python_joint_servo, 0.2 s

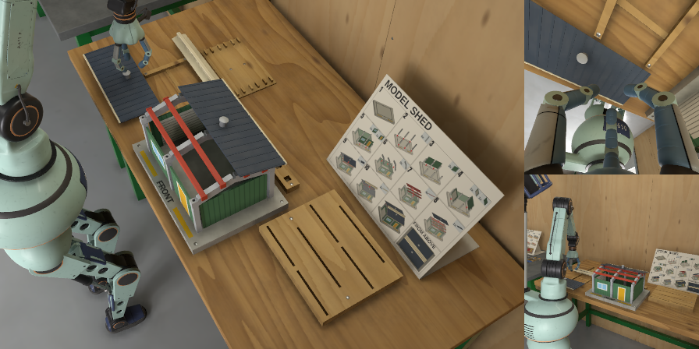R joints -26 13 120 -3 47 120, 327 171 118, -10 -3 -99, -2 -100 3, 41, tips 0 -29 146, 25 15 147, -25 14 147. Torso joints 285. Base. Camera 47 -1061 1218, 30 51 -81, 86 -50 0
arm.servo_j([-0.462, 0.228, 2.088, -0.053, 0.816, 2.095])
arm.gripper.move(0.041)
arm.move_thumb(0.000, -0.029, 0.146)
arm.move_index(0.025, 0.015, 0.147)
arm.move_middle(-0.025, 0.014, 0.147)
torso.move(0.285)
base.move(0.000, 0.000, 0.000)

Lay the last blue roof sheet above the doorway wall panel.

arm.servo_j([-0.502, 0.244, 2.095, -0.057, 0.763, 2.286])
arm.gripper.move(0.042)
